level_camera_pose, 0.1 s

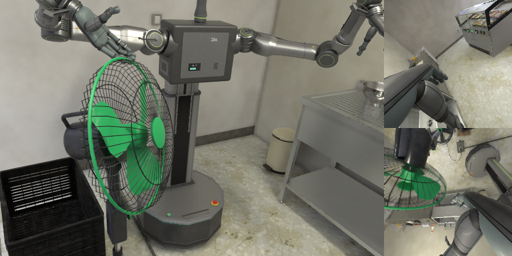R -188 180 968, 96 -8 -27, 17 93 33, 114, tips 18 -28 138, 25 140 139, 5 141 139, -15 141 134, -33 137 112. L 774 234 1286, 0 100 0, -42 0 91, 114, tips 18 13 147, 25 -124 148, 5 -124 149, -15 -125 145, -33 -123 122. Camera 1567, 4 44 90, 100 -8 0
R453545492596492473517593533114t500500500i500500500m500500500r500500500l500500500 L693559572500600500458500591114t500500500i500500500m500500500r500500500l500500500

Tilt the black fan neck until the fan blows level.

R456544487588468464546577545114t500499500r500500499l500501499
